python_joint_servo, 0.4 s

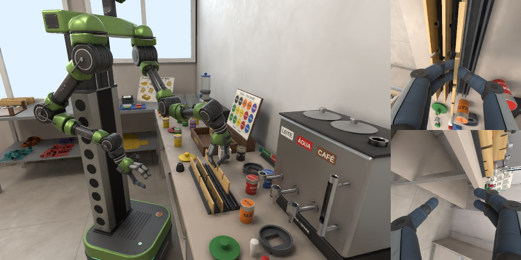R joints -1 -55 130 -1 -50 17, 285 -246 787, 88 -18 -43, 40 -21 89, 61, tips 0 -40 145, 12 39 146, -12 39 146. L joints -38 42 62 -24 -88 -113, 603 -174 885, -13 -20 -97, 86 47 -21, 0, tips 0 9 144, 12 -8 146, -12 -8 146. Torso joints 577. Base. Camera 762 -1048 1358, -26 90 -34, 96 28 0
right.servo_j([-0.021, -0.962, 2.267, -0.011, -0.867, 0.305])
right.gripper.move(0.061)
right.move_thumb(0.000, -0.040, 0.145)
right.move_index(0.012, 0.039, 0.146)
right.move_middle(-0.012, 0.039, 0.146)
left.servo_j([-0.664, 0.741, 1.087, -0.410, -1.539, -1.969])
left.gripper.move(0.000)
left.move_thumb(0.000, 0.009, 0.144)
left.move_index(0.012, -0.008, 0.146)
left.move_middle(-0.012, -0.008, 0.146)
torso.move(0.577)
base.move(0.000, 0.000, 0.000)

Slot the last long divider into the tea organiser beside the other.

right.gripper.move(0.062)
left.servo_j([-0.581, 0.562, 1.512, -0.396, -1.731, -2.138])
left.move_thumb(0.000, -0.014, 0.130)
left.move_index(0.012, 0.010, 0.137)
left.move_middle(-0.012, 0.011, 0.136)
